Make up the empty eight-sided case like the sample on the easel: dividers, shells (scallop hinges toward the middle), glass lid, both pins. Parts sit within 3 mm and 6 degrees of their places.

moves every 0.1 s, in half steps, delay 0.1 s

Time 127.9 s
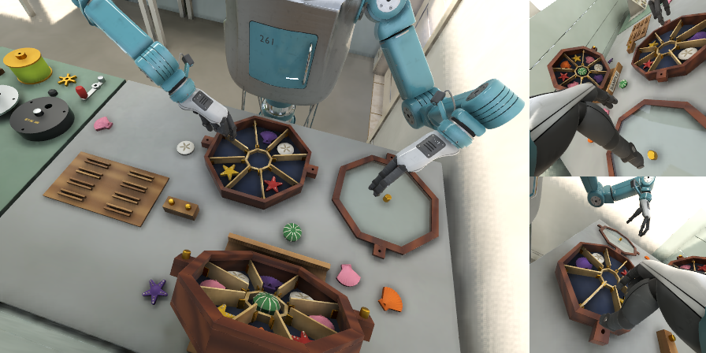C557 R474633372511599506582494443038t515510624i515583625m506543574e398568432 L584621333500600500586500551096t515512623i521394624m504394625e622620392

R407508500498556516500
R420516500496552515500
R446526499497542510500
R470530500497530508500
R488522499499516504500
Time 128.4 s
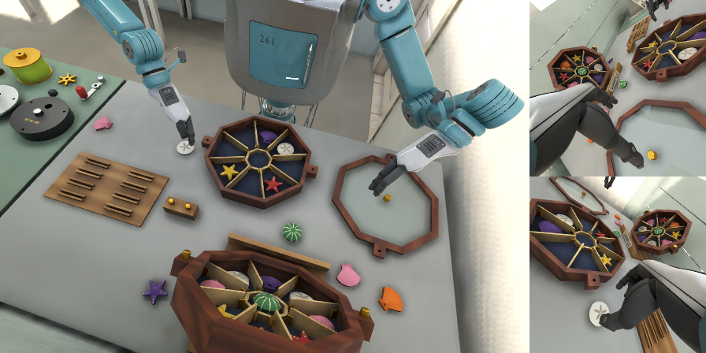C557 R454637371501600501549500413038t515510624i515583625m506543574e394569443 L584621333500600500586500551096t515512623i521394624m504394625e622620392

R498508499499506502500
hold
hold
hold
R499518502
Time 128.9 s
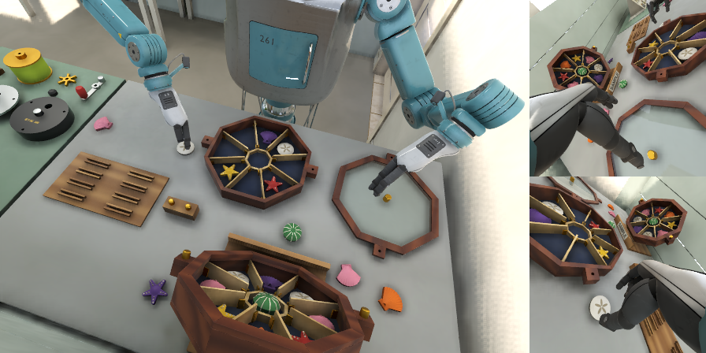C557 R453639371500600500545500411038t515510624i515583625m506543574e394570443 L584621333500600500586500551096t515512623i521394624m504394625e622620392

R497536500e502506491
R497542500e503512490
R498540499
R500534500
R500528503
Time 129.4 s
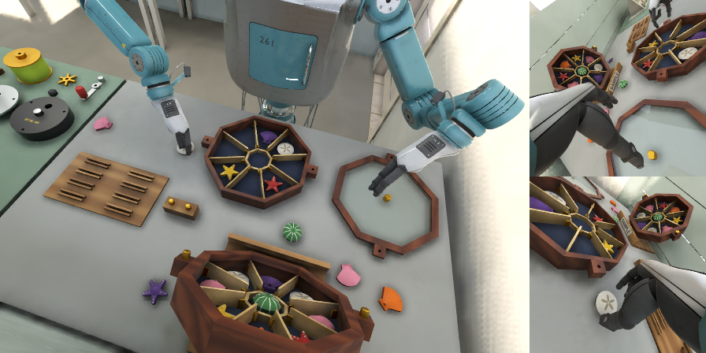C557 R453649371500600500545500411038t515510624i515583625m506543574e394573441 L584621333500600500586500551096t515512623i521394624m504394625e622620392

R500516500
hold
Ri500501500
hold
Ri500502500
Rt500505500i500495500
hold
R499504502501500498500t500505500
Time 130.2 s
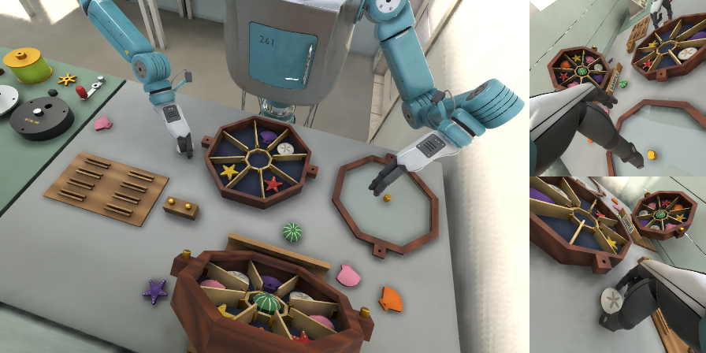C557 R453650371500600500545500411035t515512624i515580625m506543574e394574440 L584621333500600500586500551096t515512623i521394624m504394625e622620392

R499504502t500505500i500495500
Ri500495500
Rt500504500i500495500
R499504502497500500500t500500501i501500500
Rt500504500i500496500m500500499
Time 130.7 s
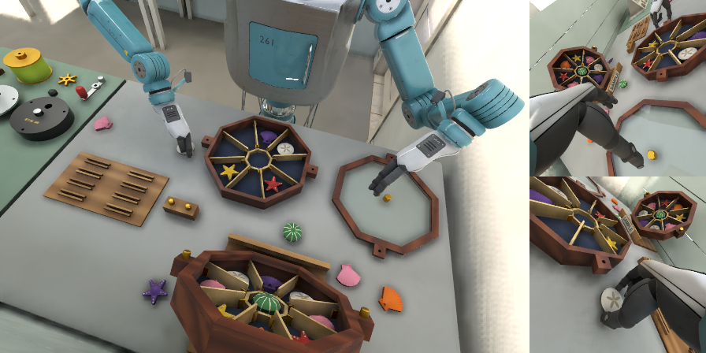C557 R453650371501600500545499411031t515514624i515577625m506543574e394574441 L584621333500600500586500551096t515512623i521394624m504394625e622620392

Rt500507499i501494499m500500497
hold
Rt500507499i500493499m500500497
Rm500500497
R498490499m500500497
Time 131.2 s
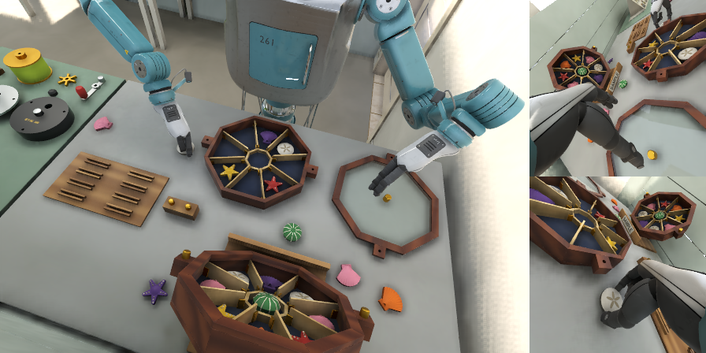C557 R453650372501600499545499411030t515515624i515576625m506544571e394575441 L584621333500600500586500551096t515512623i521394624m504394625e622620392

R498464499i501494500m500500497
R512434501
R532414507500498500500m500500497
R562426511e512466474
R594458515502496501500e525476441
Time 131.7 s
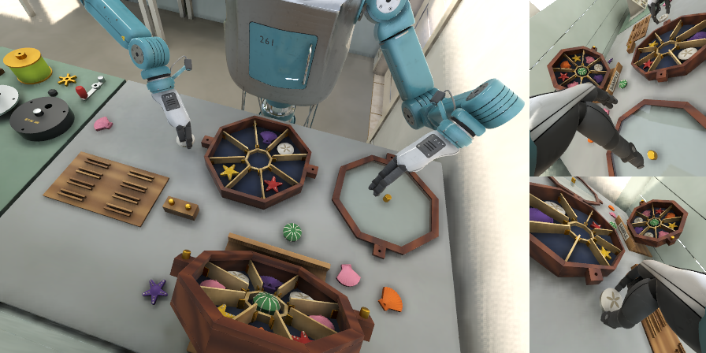C557 R457636372501600499546499411030t515515624i515576626m506544566e394568441 L584621333500600500586500551096t515512623i521394624m504394625e622620392

R614486521m500501499e538492416
R620498523e548502406
R619502522500498500500
R613506520
R592518517501498498500
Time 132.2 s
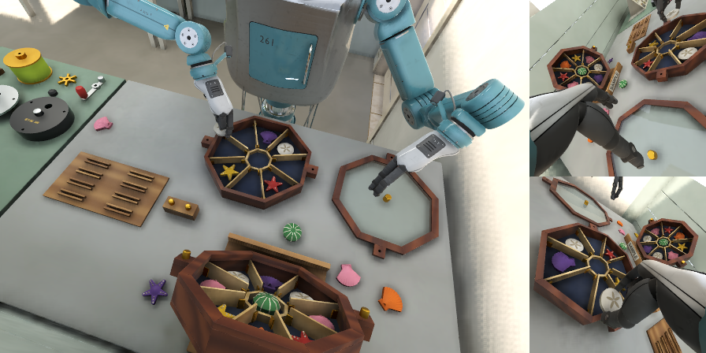C557 R490633378500600500548500412030t515515624i515576626m506545565e408569416 L584621333500600500586500551096t515512623i521394624m504394625e622620392

R559532512501498498500
R528530506
R508516503
R500504500
hold
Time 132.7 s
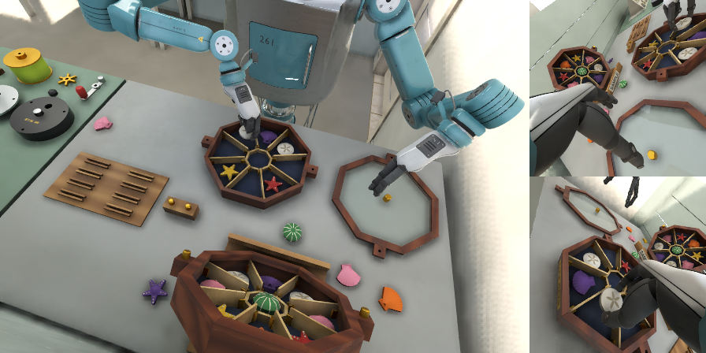C557 R498639380500600500549500413030t515515624i515576626m506545565e415574410 L584621332500600500586500551096t515512623i521394624m504394625e622620392

hold
R497516498e500502500
R495530496
R495532496
R497530498
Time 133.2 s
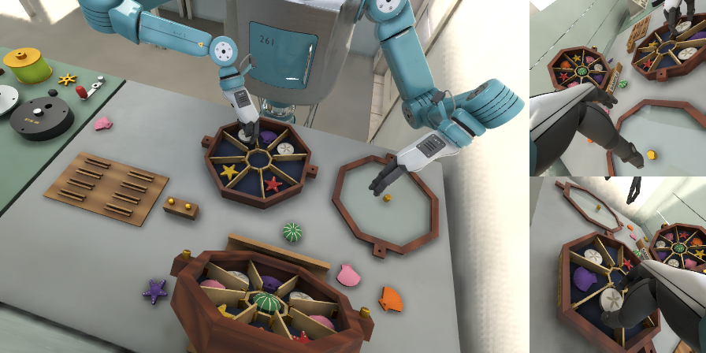C557 R497643379500600500549500413030t515515624i515576626m506545565e415576410 L584621332500600500586500551096t515512623i521394624m504394625e622620392

R499528502
R499526502
R500516500
Rt501507500
hold
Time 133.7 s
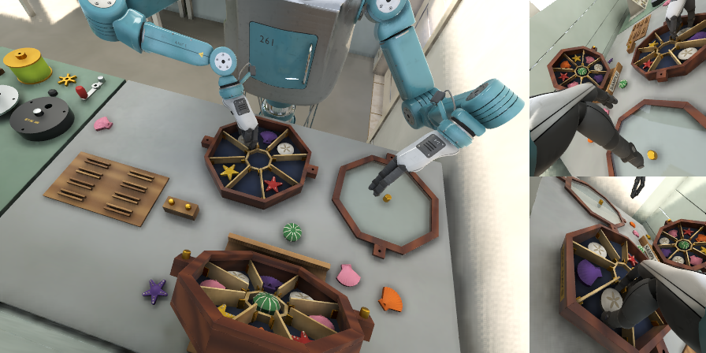C557 R497648380500600500549500413030t515515624i515576626m506545565e415580410 L584621333500600500586500551096t515512623i521394624m504394625e622620392

hold
R500500500502502501500t500504500i500497500
R501500498505502504500t500500499i500499500
R501498498512500507500t500499500i500501500
R500494497519500512500t500498500i500502500
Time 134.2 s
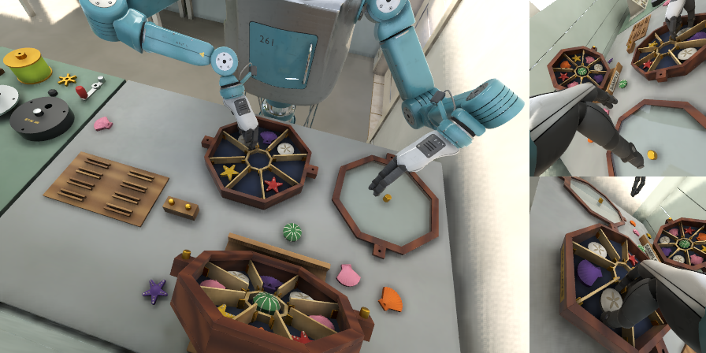C557 R497648380498600504548504413032t515513624i515576626m506545565e416578409 L584621333500600500586500551096t515512623i521394624m504394625e622620392

R498494499523500512500t500498500i500503500
R500492500525500514500
R499492502525500514500t500500499i500502500
R500494503525500514500t500501500e528470479
R499494504523500512500
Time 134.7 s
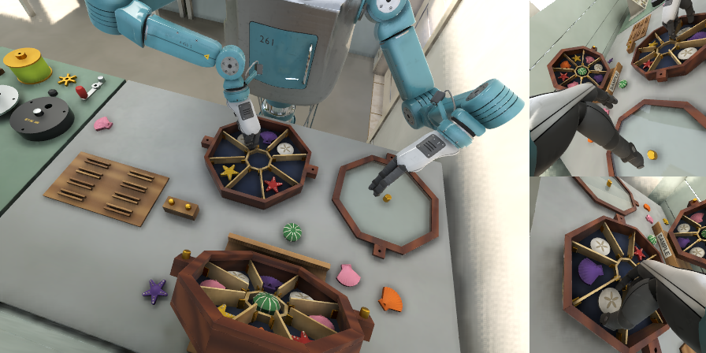C557 R497646380486596525546529416035t515512624i515580626m506545565e423570403 L584621332500600500586500551096t515512623i521394624m504394625e622620392

R498494506520500510500
R496496505514500508500
R498498503508500506500
R499498502503500502500
Rt500499500
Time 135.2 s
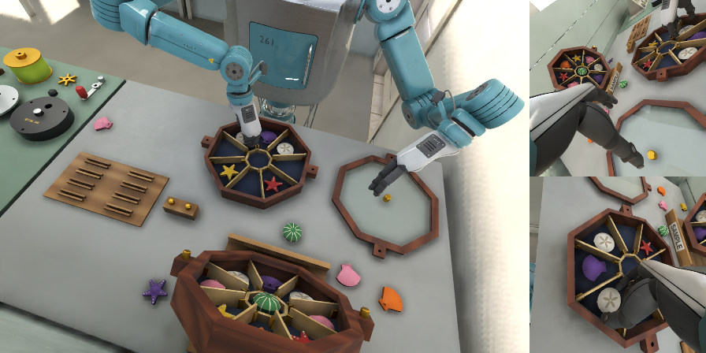C557 R496645382480591536544541420034t515513624i515580626m506545565e427568401 L584621332500600500586500551096t515512623i521394624m504394625e622620392

hold
hold
R502474497500502500500t500496500i500503500m500499503
R500448493498508503500t500497500m500499505
R478442496490524507500m500500506
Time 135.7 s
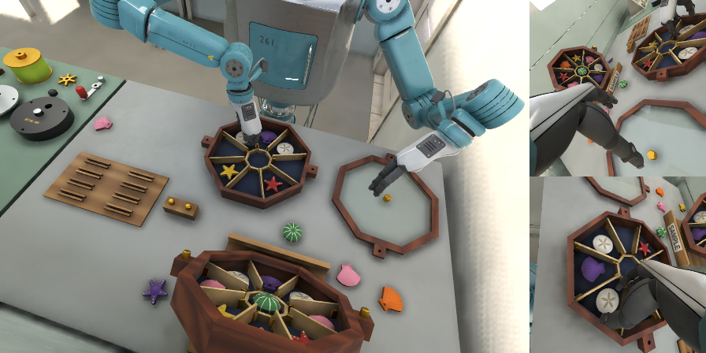C557 R496639381480591535542540419037t515511624i515582626m506544567e427565401 L584621332500600500586500551096t515512623i521394624m504394625e622620392

R449454504484542511500m500500506e474454525
R418474509482554514500e458464536
R400490510480556513500m500500503e452478544
R393498509480556513500
R392500511482558514500
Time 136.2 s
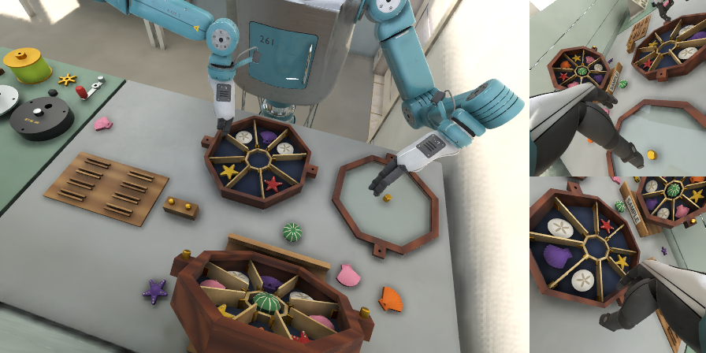C557 R475633383485595528497528404038t515510624i515583626m506544574e415557411 L584621333500600500586500551096t515512623i521394624m504394625e622620392

R393500512483558512500
R392500511483558510500
R392500511483558510500e455506556
R392500511486558509500e459506557
R392500511486558509500e464508558
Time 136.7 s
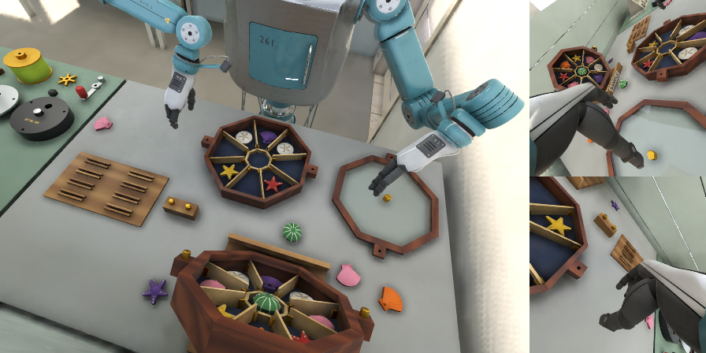C557 R447633385490598520446511417038t515510624i515583626m506544574e402559426 L584621333500600500586500551096t515512623i521394624m504394625e622620392

R392500511485558506500
R393500512486558505500
R393502512486558505500
R392500511486560505500
R392500511488560503500e483510550
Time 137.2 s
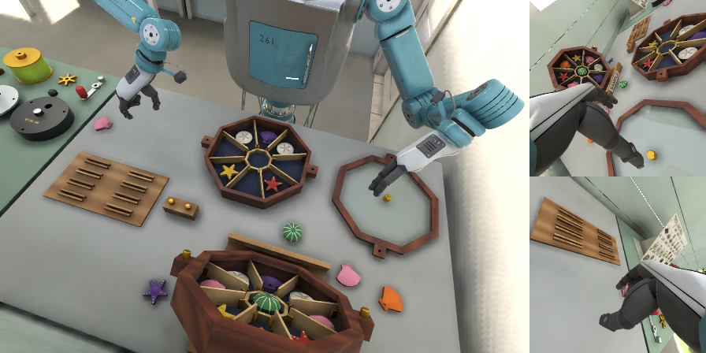C557 R415633388495599510408499462038t515510624i515583626m506544574e394564443 L584621332500600500586500551096t515512623i521394624m504394625e622620392

R393500512489560502500e486506545
R394500511487558500500e489508542
R403506509488556499500
R416516509491554498500
R442526507493544500500
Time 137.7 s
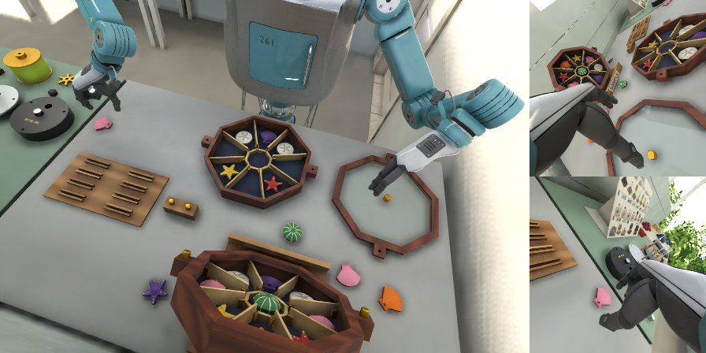C557 R392635390499600503400499508038t515510624i515583626m506544574e391567452 L584621333500600500586500551096t515512623i521394624m504394625e622620392

R468532503496530499500
R487522500497514500500
R497508500
R502500501500500500500
hold
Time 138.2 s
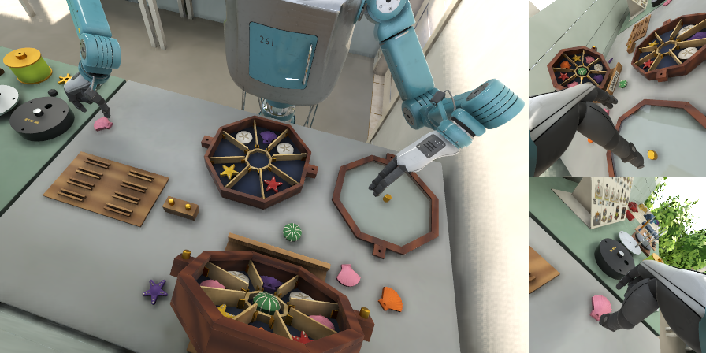C557 R388639391500600500403500522038t515510624i515583626m506544574e391568451 L584621333500600500586500551096t515512623i521394624m504394625e622620392

hold
R500518500
R500536500
R500544500
R500540500
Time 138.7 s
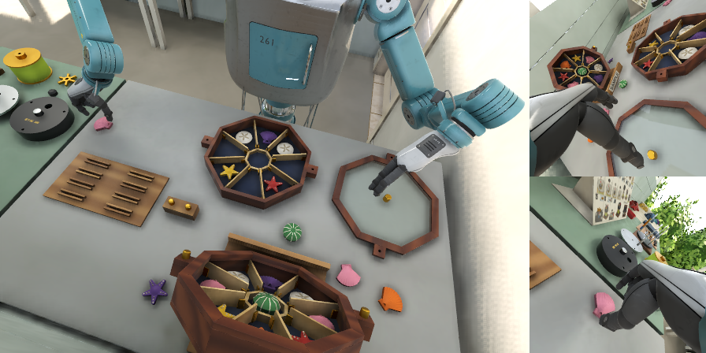C557 R388645391500600500403500522038t515510624i515583626m506544574e392570449 L584621332500600500586500551096t515512623i521394624m504394625e622620392

R500534500e504504485
R500526500
R500514500
hold
hold
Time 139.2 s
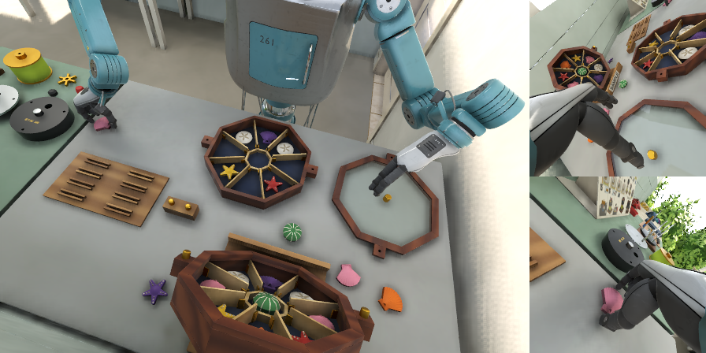C557 R388650391500600500403500522038t515510624i515583626m506544574e392571447 L584621333500600500586500551096t515512623i521394624m504394625e622620392

Rt500505500i500495500
R500504500497500500500
Rt500505500
Rt500504500i500495500
R499504502501500498500t500504500i500495500
Rt500504500i500494500
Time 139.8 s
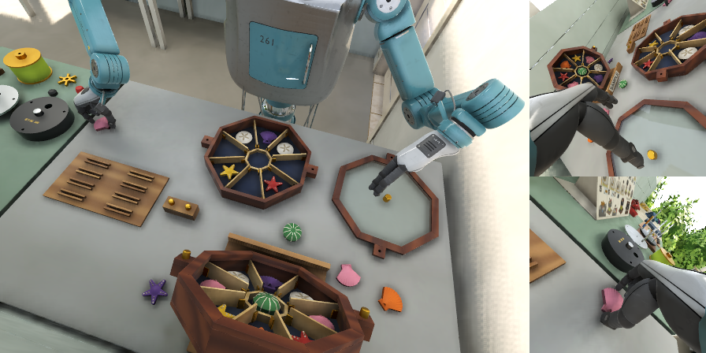C557 R387650390499600499403499522033t515514624i514580626m506544574e392571448 L584621333500600500586500551096t515512623i521394624m504394625e622620392

R502504501502500501500t500504500
Rt500504500i500494500
R502504501503500502500t500502500i501497499
R502504501502500504500t500506500i501493499m500500497
R502504501502500504500
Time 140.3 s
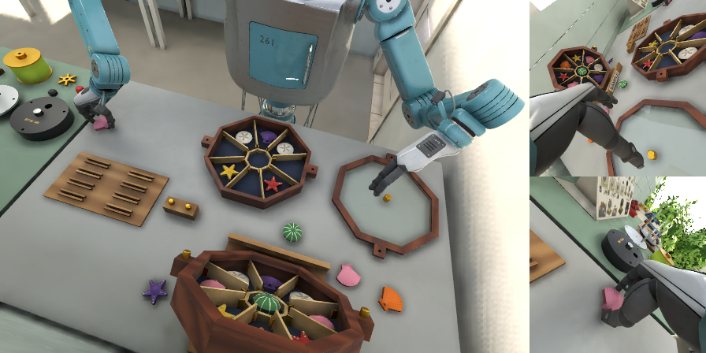C557 R388650390498600500403498522029t515516624i515577625m506544574e392571447 L584621333500600500586500551096t515512623i521394624m504394625e622620392

Rt501506499i501492499m500500497
R499506502m500500497
R499502502503498500500
R499478502503486500500m500500497
R502450501502470501500
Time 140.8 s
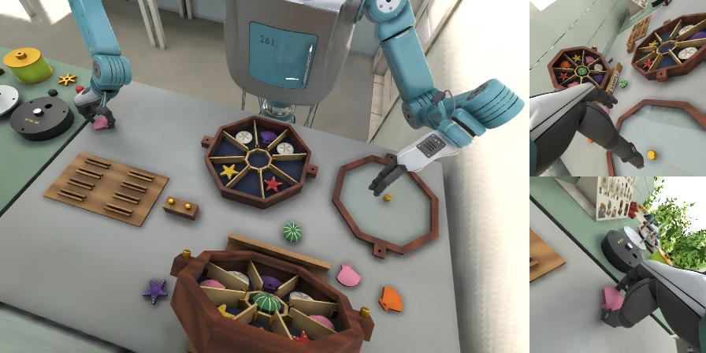C557 R388650391497600501402497521029t516516624i515576625m506544569e392571448 L584621332500600500586500551096t515512623i521394624m504394625e622620392

R512426497502454501500t500507499m500500497
R529420492503442500500
R559442485501436498500
R588470479501436498500m500501498e500488507
R605490474501436498500e503486482
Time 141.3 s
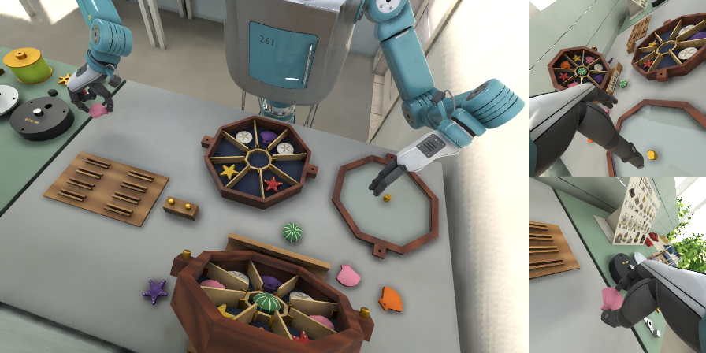C557 R397634389497600501404497473029t516517624i515576625m506544566e390567458 L584621333500600500586500551096t515512623i521394624m504394625e622620392

R613498470501436498500e506486465
R617500471502436497500
R617500471502434497500
R616500472501434498500
R616502472501436498500e516486442
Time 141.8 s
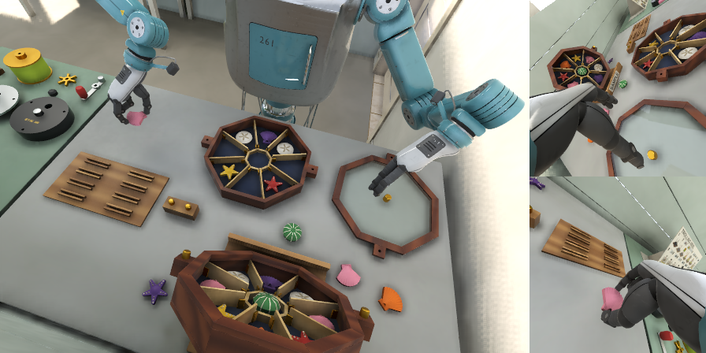C557 R427633381497600501435499424029t516517624i515576625m506545564e393564446 L584621333500600500586500551096t515512623i521394624m504394625e622620392

R617502471502436497500e524482435
R617500471502436497500e525484436
R616498469500436497500e532486434
R616502469500434497500e534488435
R616502469500434497500e543488432
